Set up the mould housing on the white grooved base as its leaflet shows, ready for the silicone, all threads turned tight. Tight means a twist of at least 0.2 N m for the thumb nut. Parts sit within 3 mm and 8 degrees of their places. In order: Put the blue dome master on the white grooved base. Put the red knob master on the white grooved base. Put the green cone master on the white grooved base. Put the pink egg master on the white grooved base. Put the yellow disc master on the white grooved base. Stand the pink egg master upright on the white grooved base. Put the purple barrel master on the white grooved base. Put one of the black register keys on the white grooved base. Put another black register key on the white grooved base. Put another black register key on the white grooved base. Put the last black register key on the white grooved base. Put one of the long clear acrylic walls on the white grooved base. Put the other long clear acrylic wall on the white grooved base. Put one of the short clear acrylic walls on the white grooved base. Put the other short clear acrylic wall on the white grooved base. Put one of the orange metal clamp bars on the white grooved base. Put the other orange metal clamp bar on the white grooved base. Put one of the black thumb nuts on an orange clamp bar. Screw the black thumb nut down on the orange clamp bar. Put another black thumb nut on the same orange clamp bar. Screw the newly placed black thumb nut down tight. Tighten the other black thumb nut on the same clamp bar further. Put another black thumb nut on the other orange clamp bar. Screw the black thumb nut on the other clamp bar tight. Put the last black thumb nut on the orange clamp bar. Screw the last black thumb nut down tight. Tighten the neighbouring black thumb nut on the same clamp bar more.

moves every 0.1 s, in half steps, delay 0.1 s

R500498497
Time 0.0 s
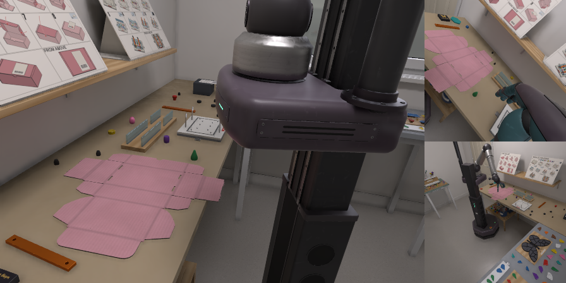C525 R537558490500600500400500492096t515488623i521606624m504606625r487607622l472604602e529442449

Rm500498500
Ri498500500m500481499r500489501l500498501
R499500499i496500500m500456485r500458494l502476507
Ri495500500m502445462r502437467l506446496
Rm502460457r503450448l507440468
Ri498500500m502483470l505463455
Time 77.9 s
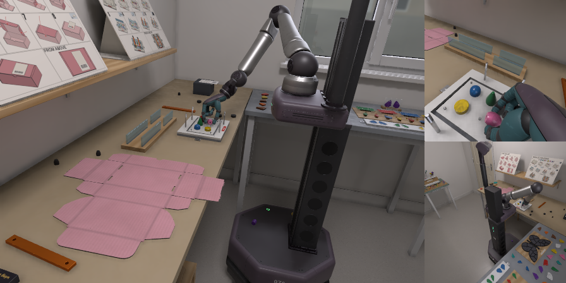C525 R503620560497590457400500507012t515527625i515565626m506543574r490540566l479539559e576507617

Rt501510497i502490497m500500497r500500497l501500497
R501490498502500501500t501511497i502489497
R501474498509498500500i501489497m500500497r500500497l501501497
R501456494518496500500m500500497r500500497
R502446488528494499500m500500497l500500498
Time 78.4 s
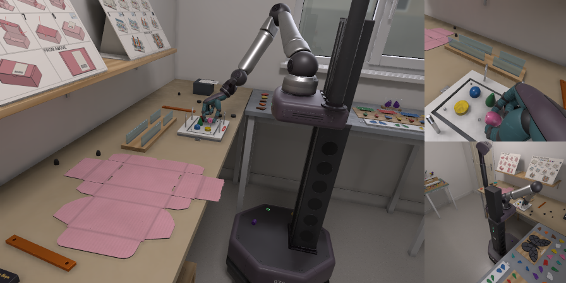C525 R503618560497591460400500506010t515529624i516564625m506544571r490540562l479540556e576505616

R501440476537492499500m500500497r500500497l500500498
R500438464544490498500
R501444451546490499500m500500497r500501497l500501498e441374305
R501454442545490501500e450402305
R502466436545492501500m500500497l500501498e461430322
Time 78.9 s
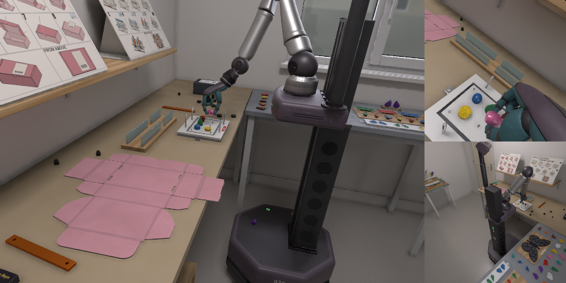C525 R503606553500599489400500499010t515529624i515563625m507544566r491541558l479541553e563475580

R501478433544492502500r499501498e467454341
R502486431544490502500e469474365
R504496428544490502500m500501499r499501499l500501499e463490384
R504504423546490503500e453504395
R506512420548490502500e441518400
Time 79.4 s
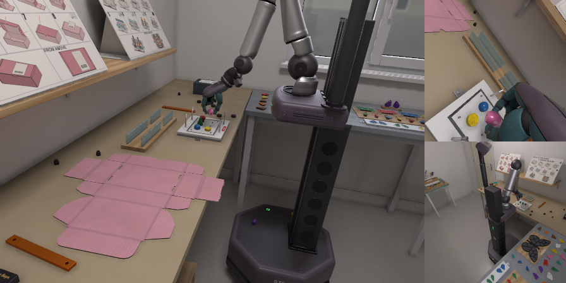C525 R503603542498599517400499493010t515529624i515563625m507544563r490542556l478542551e558470556

R506516418550490503500
R506516418551490506500
R508518419551490506500
R507520420550490508500
R507522420548490507500
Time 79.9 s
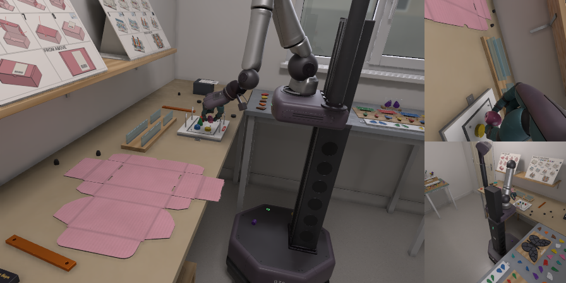C525 R503607524492584553401500485010t515529624i515563625m507545563r490542556l478542551e541478531

R506524422548490507500
R506526424549490510500
R506532427549490510500
R507536429548488511500
R507542434548488511500
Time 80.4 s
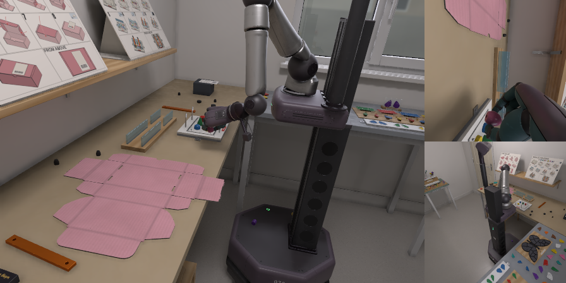C525 R503611511483563576402500479010t515529624i515563625m507545563r490542556l478542551e533491511

R505548442545490512500
R505550455541492512500
R504552471535492511500
R504548484525494508500
R504546493515494506500
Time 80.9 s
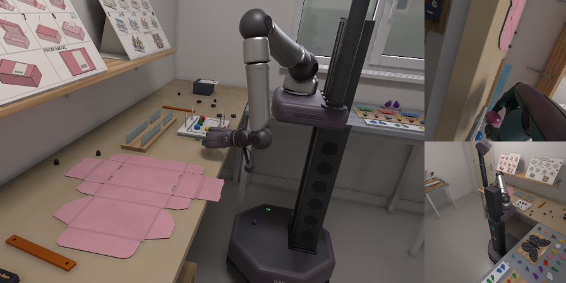C525 R504621501473534590404500472010t515529624i515563625m507545563r490542556l478542551e532516486

R503532499
hold
R502504501500500500500
hold
Rt500510498r500501500
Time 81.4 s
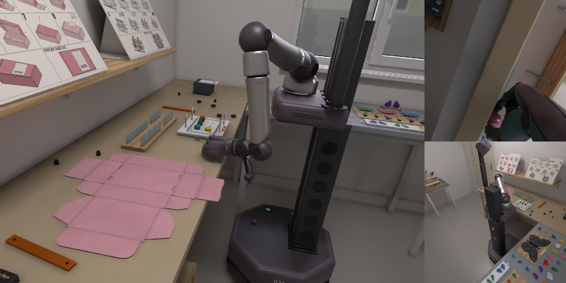C525 R504625500472531591404500470010t515529624i515563625m507545563r490542556l478542551e532522484

hold
hold
hold
R503500504
R502500505
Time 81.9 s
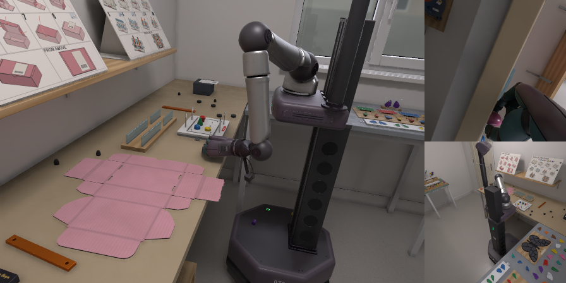C525 R504625500472531591404500471010t515529624i515564625m507545563r490543556l478542551e532522484

hold
hold
hold
Rt500506499i501494499
R502498501t500501500i500499500
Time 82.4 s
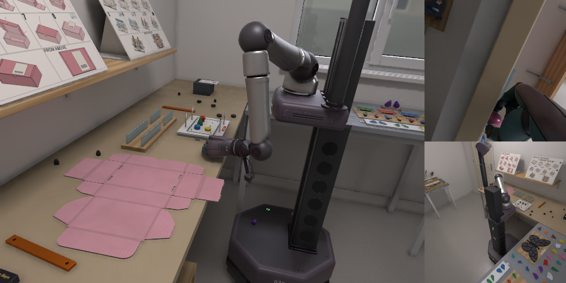C525 R504625501472531591404500471010t514529624i515564625m507545563r490543556l478542551e532522484

Rt500498500i500502500
Rt500496500i500503500
Rt500492500i500508500m500500502r500499501l500499501
Rt501487500i500514500m500499505r500498504
Rm500498507l501498505
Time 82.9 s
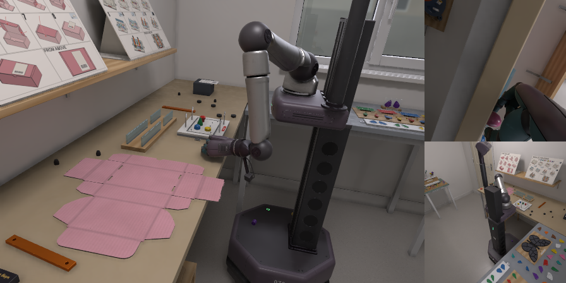C525 R504625501472531591404500471024t514520624i515573626m507544565r490542558l478541551e532522484

Rm500499507r500499507l501499503
Rm500500505l501499506
Rm500501504r500500504
Rr500500502l500499504
hold
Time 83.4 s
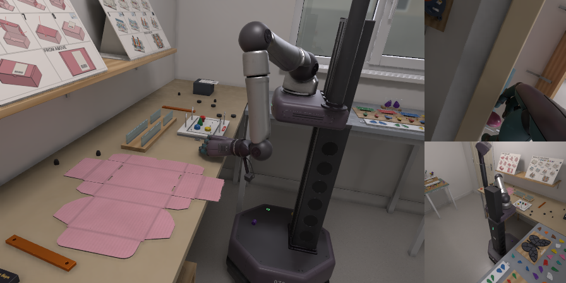C525 R504625501472531591404500471033t515513624i515580625m507544574r490540565l479539559e532522484

R501490503r500500501
R501474503
R501462503496502500500
R501462503486506497500
R501468503474512493500
R498472504464516491500
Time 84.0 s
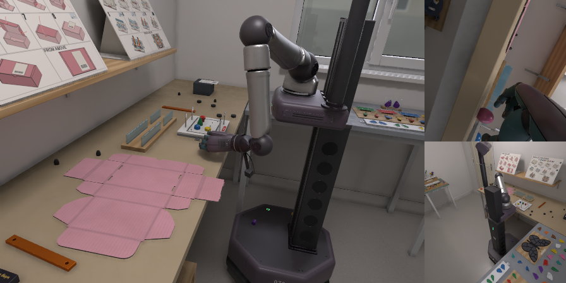C525 R504621501473533590404500471034t515513624i515580625m507544574r490540566l478539560e532516486

R498474504458518490500
R498474504455518490500
R500476504454518492500
R499476506454518492500
R499476506455520495500
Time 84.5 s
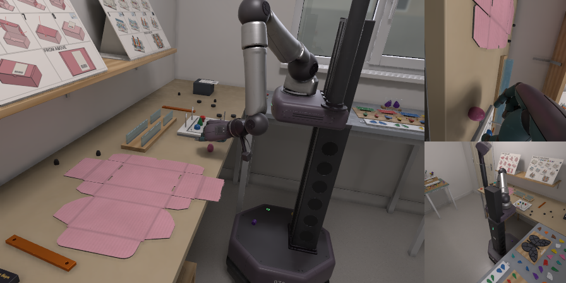C525 R504616501486559580401500483034t515513624i515580625m507544574r490540566l478539560e530502500

R499474506455520495500
R499476506454520497500
R501476507454518498500
R500478509454518498500
R500480509454518501500
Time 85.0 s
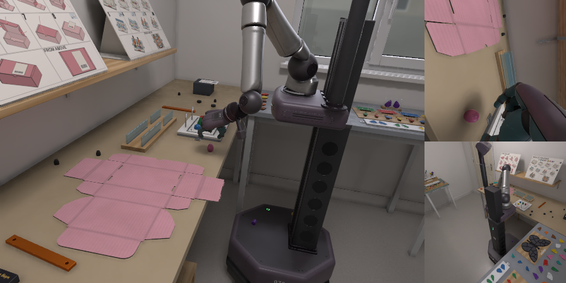C525 R504612501499584555400500498034t515513624i515580625m507544574r490540566l478539560e533488518

R502486510454518501500
R503496508455518504500
R503504508455518504500
R502510510457518505500
R503512508459518506500
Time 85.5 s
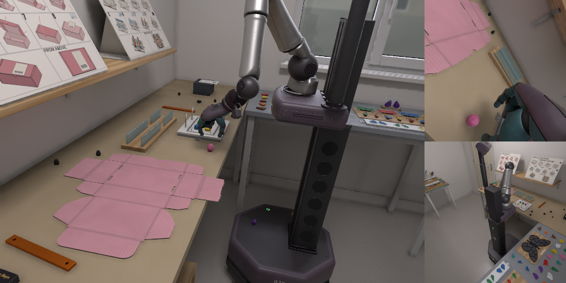C525 R504612501503597525401500512034t515513624i515580625m507544574r490540566l478539560e536482529

R503512508463516506500
R503510506470512505500
R503508506478510504500
R503506504485506503500
hold
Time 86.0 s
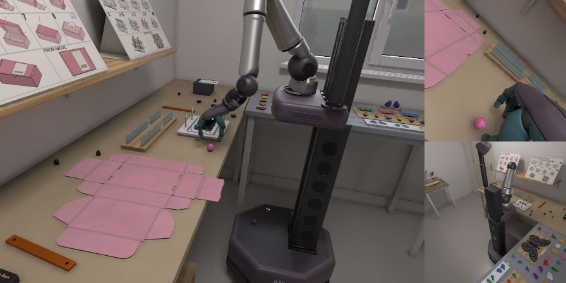C525 R504614502501600503402500521034t515513624i515580625m507544574r490540566l478539560e536482533

hold
hold
hold
R503512499t500505500i500495500
R504526497
R504540497t500505500i500495500
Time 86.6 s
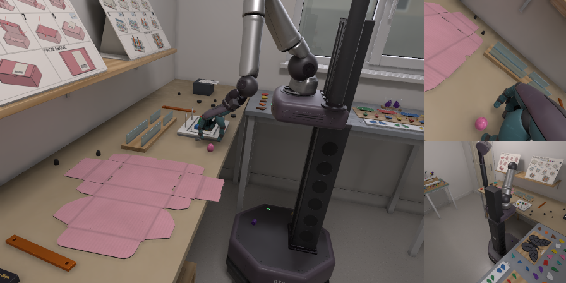C525 R504615502500600500402500522032t515514624i515579625m507544574r490540566l478539560e535483534

R504544497t500504500i500495500
R504540497t500504500i500495500
R504530497t500504500i500495500
R503520499t500504500i500495500
Rt500504500i500495500
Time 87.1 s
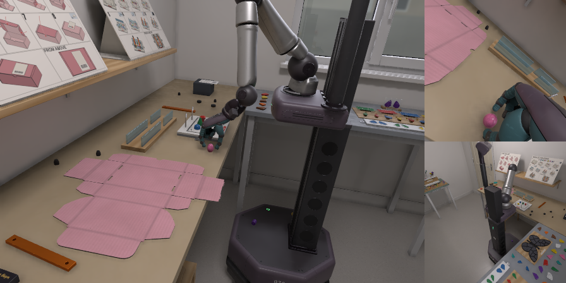C525 R504623501500600500402500522021t515521624i515571625m507544574r490540566l478539560e527490531

Rt500504500i500495500
R501500503t500504500i500495500
Rt500504500i500495500
Rt500502500
Rt500504499i501495499
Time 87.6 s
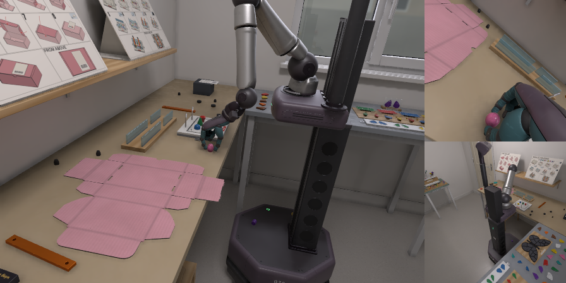C525 R504625501500600500402500522013t515526625i515564626m507544574r490540566l478539560e526492530

Rt500508498i501492497m500500497r500500497l501501498
R504490502500504500500t501512497i502489496
R503474504500508500500m500500497r500500497l501501497
R503460515500516500500t501513497i502489497m500500497r500500497
R502454530500524500500m500500497l500500498
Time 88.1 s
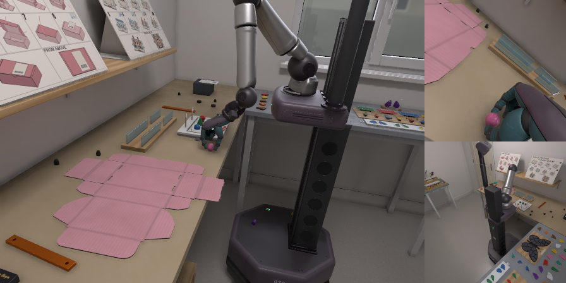C525 R504623501500600500403500524011t515527624i516562625m507544571r490540563l479540557e527490530

R500456552500534500500t501512497i501489497m500500497r500500497l500500498
R500460570500542500500e534464535
R502468584500546500500m500500497r500501497l500501498
R502474591500548500500
R501480593500550500500m500500497r500501497l500501498
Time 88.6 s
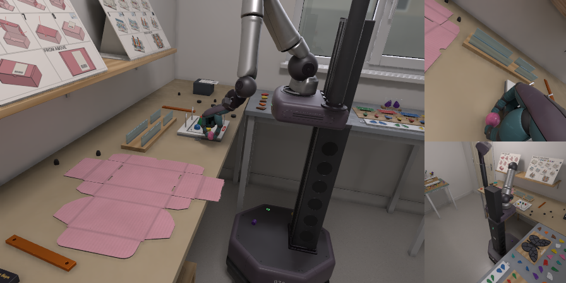C525 R504614513500600500413500549011t515528624i515563625m507544567r490541559l478541554e536481537

R500482592500550500500
R501482595500548500500m500501497r500501498l500501498
R501482602500544500500
R502482609501536498500
R502486618
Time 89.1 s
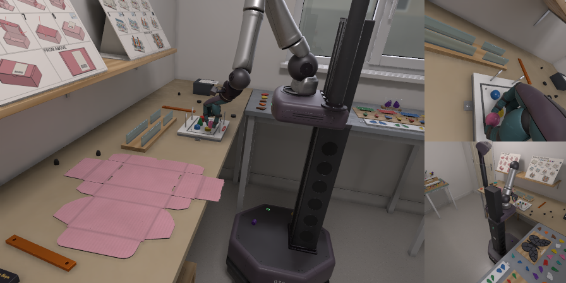C525 R504611533500600499435500576011t515528624i515563625m507545563r490542556l478542551e541477545

R500498613
R500516595
R503532564
R502540535
R502532514
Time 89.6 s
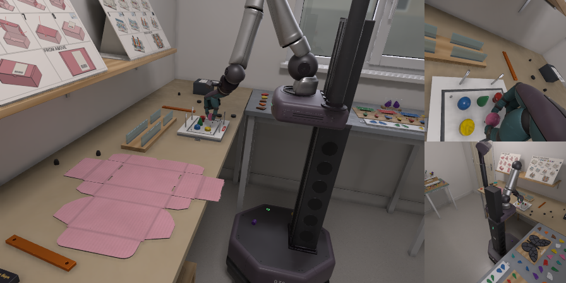C525 R503613553501600499440501580011t515528624i515563625m507545562r490542556l478542551e541478552

R503520504
hold
hold
hold
R500504500
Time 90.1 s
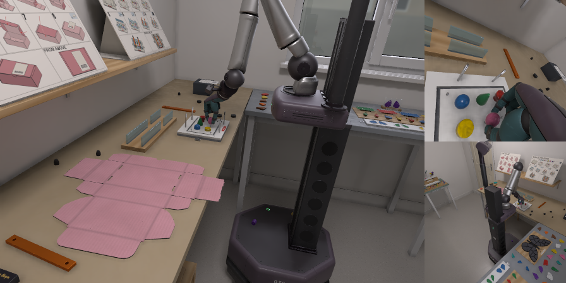C525 R504617553500600500440501580011t515528624i515563625m507545562r490542556l478542551e538480552

R500508500
R500512500
R502512501
R502512501
R502512501
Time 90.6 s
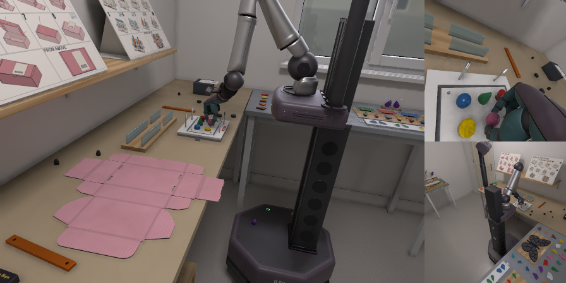C525 R503619553501600500440501580011t515528624i515563625m507545562r490542556l478542551e536482553

hold
R502506501
hold
hold
hold
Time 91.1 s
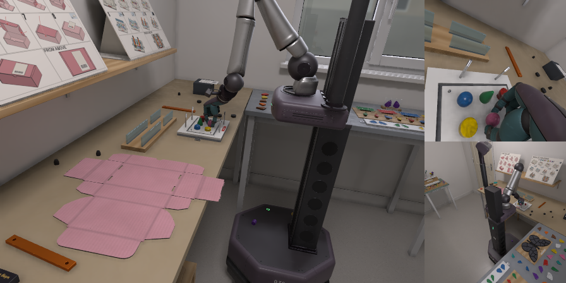C525 R503620553501600500440501580011t515528624i515563625m507545562r490542556l478542551e534484553

Rt501509498i501491498r500501500
Rt500503499i500497499
Rt500499500i500501500r500499500
Rt500497500i500503500r500499500
Rt500495500i500505500
Rt500486500i500515500m500499505r500499504l501498502
Rt500490500i500512500m500498507l500499503
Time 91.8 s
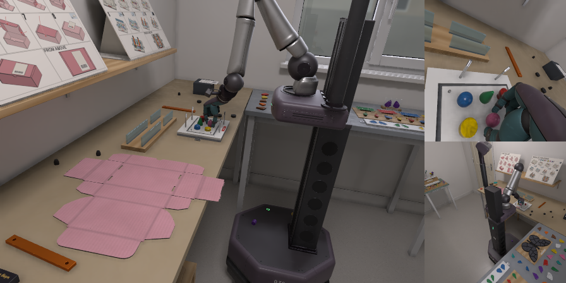C525 R503620553500600500440501580019t515523624i515568626m507545563r490542556l478542551e534484553

Rt500495500m499499508r500499507l500498505
Rm499500506
Rm500500504r500500504
Rm500500503l501500502
Rr500500502
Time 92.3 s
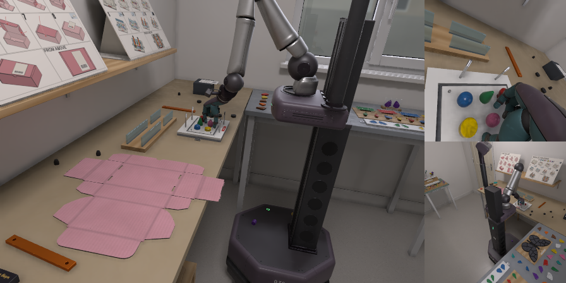C525 R503620553500600500440501580031t515515624i515578626m506543574r490540565l479539557e534484553

R502494501l500500502
R502482501l500500502
R502468501500502500500
R502456501500508500500
R504450502500518500500
R504452500500530500500
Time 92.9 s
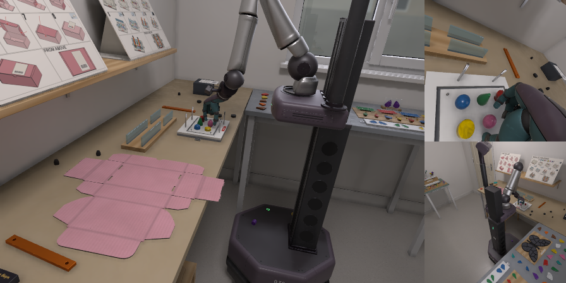C525 R503616554500600500441500580031t515515624i515578626m506543574r490540566l479539559e538480552

R504454500500538500500
R505458498500544500500
R504458500500546500500
R506458501500546500500
R507458499500546500500
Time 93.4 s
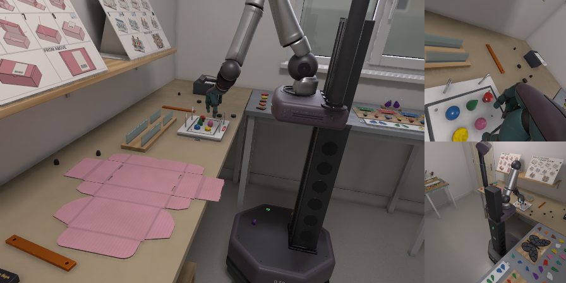C525 R504607553500600500464500593031t515515624i515578626m506543574r490540566l479539559e546475550

R507460499500544500500
R508462497498540499500
R507468499498534499500
R506472501500530500500
R506478501500522500500
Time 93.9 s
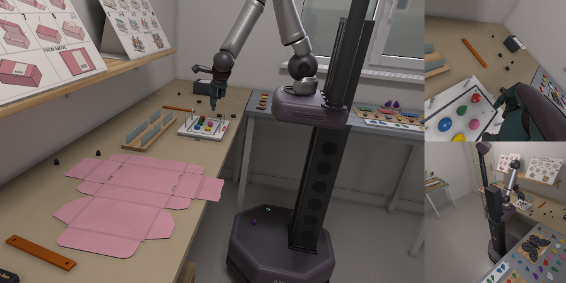C525 R505599553500600499493501600031t515515624i515578626m506543574r490540566l479539559e550472549

R504484500500516500500
R503490499500510500500
hold
hold
hold
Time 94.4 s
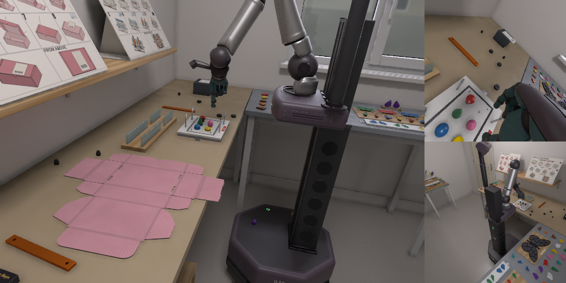C525 R505596553500600500505500600031t515515624i515578626m506543574r490540566l479539559e551472549

hold
B500500503
B500500508
B500500514
B500500520
R504498502 B500500526
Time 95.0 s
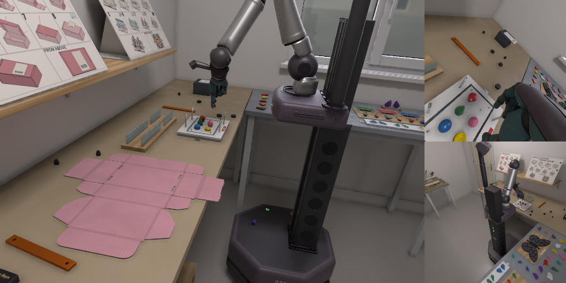C525 R505596550500600500503500600031t515515624i515578626m506543574r490540566l479539559e551472548

B500500532
B500500538
B500500544
B500500549
B500500553
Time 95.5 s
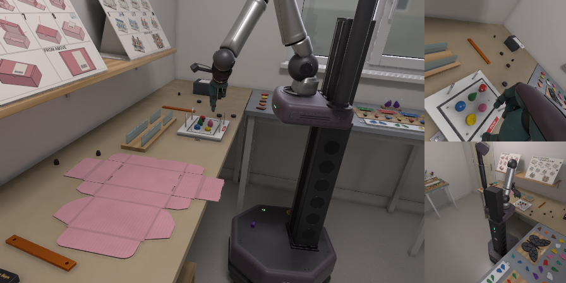C525 R504596535500600500488500599031t515515624i515578626m506543574r490540566l479539559e550472540

B500500558
B500500563
B500500567
B500500571
B500500574
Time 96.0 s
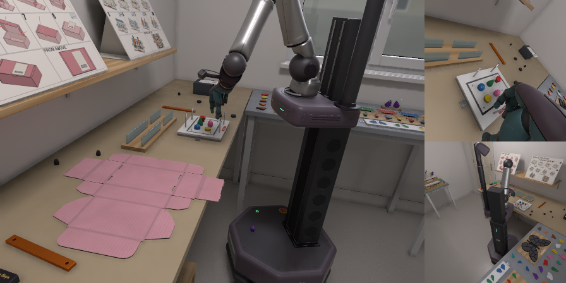C525 R507596515500600500468500595031t515515624i515578626m506543574r490540566l479539559e551472530

B500500578
B500500581
B500500584
B500500585
B500500587
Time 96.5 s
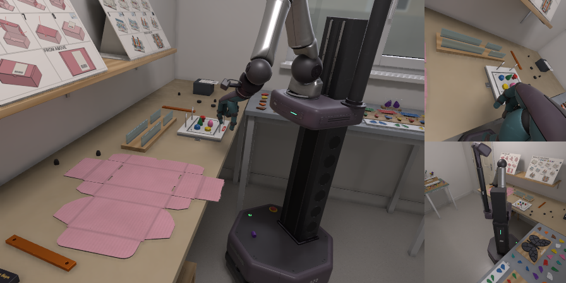C525 R518596488500600500442500582031t515515624i515578626m506543574r490540566l479539559e555472515

B500500589
B500500590
B500500591
B500500591
B500500590
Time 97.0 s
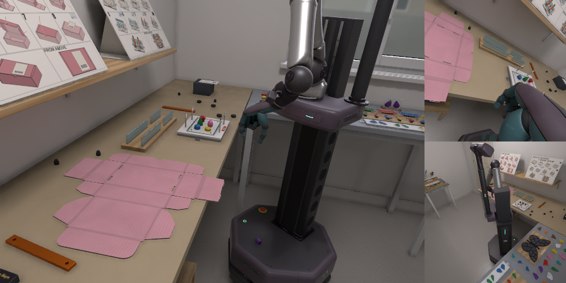C525 R539596463500600500419500559031t515515624i515578626m506543574r490540566l479539559e566472500

B500500589
B500500589
B500500588
B500500586
B500500583
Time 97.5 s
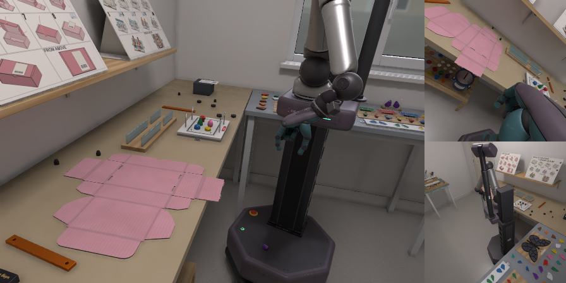C525 R566596446500600500405500531031t515515624i515578626m506543574r490540566l479539559e580472490

B500500580
B500500577
B500500575
B500500571
B500500567
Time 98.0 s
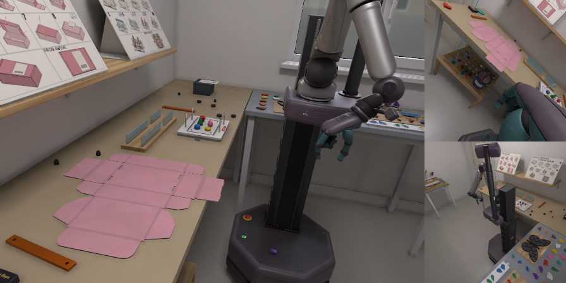C525 R594596438500600500400500503031t515515624i515578626m506543574r490540566l479539559e595472484

B500500562
B500500558
B500500553
B500500548
B500500543
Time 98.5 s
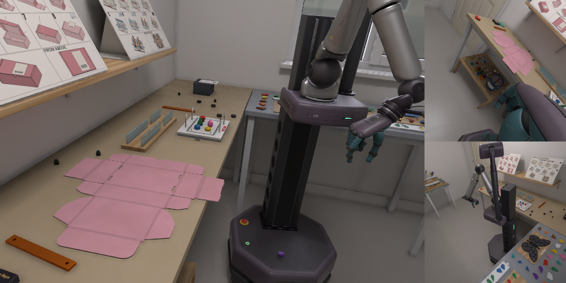C525 R615596438500600500402500482031t515515624i515578626m506543574r490540566l479539559e607472483

B500500537
B500500531
B500500525
B500500520
B500500514
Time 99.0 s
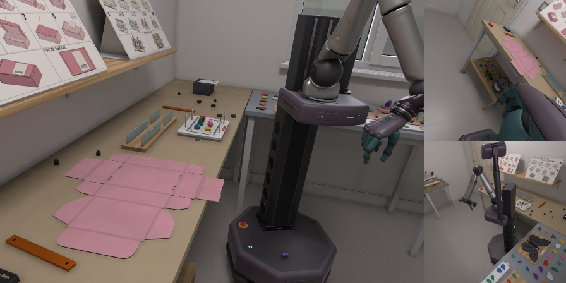C525 R628596440500600500405500470031t515515624i515578626m506543574r490540566l479539559e615472484

B500500508
hold
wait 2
R498500501
R498508501e500508500
R498518501e500520500
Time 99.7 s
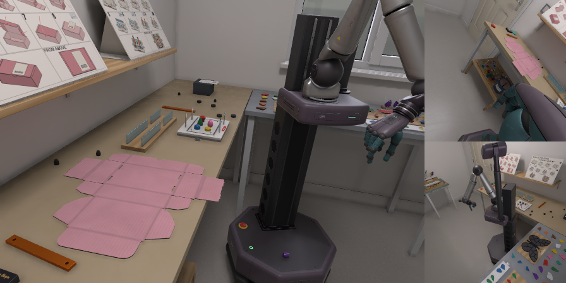C525 R629596440500600500405500468031t515515624i515578626m506543574r490540566l479539559e616472484

R498532501e500534500
R497544503e500546500
R497556503e502554496
R497564503e503560492
R498562501e502558493
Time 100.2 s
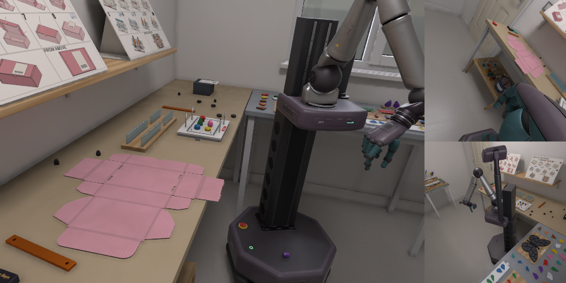C525 R629604440500600500405500468031t515515624i515578626m506543574r490540566l479539559e616481483

R498560501e503558495
R498552501e500554500
R498552501e500554500
R498552501e498554501
R498554501e500556500
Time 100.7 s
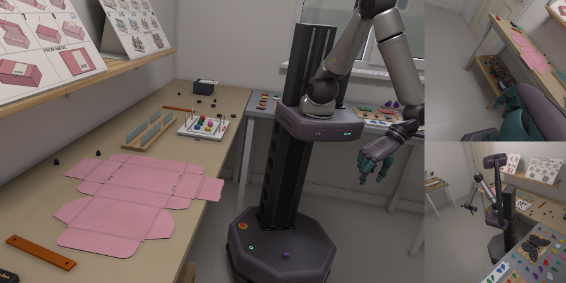C525 R629615440500600500405500468031t515515624i515578626m506543574r490540566l479539559e616491483

R498554501e500556500
R498552501e500554503
R498552501e500554503
R498552501e500554503
R497556503e500556500
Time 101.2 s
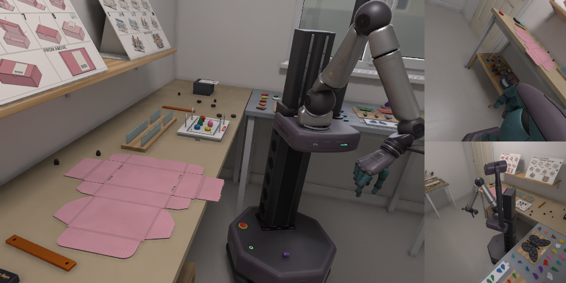C525 R629627440500600500405500468031t515515624i515578626m506543574r490540566l479539559e616502483

R497554503e500556500
R497554503e500554500
R498550501e498552501
R498550501e500552500
R498550501e500552500
